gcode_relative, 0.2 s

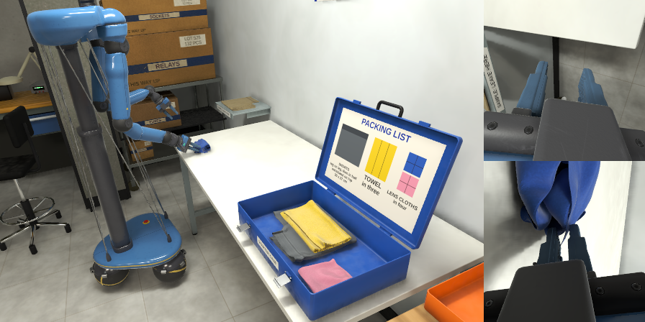R 444 -131 42, 84 -3 -54, 54 -2 84, 14. L 434 204 179, 54 -19 -82, -77 27 -57, 41. Base. Camera -254 -1943 850, 44 79 -43, 86 -51 -7

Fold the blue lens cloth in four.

T1 G91 G1 X-0.6 Y0.0 Z-0.8 A0.0 B0.0 C0.0 S9.0
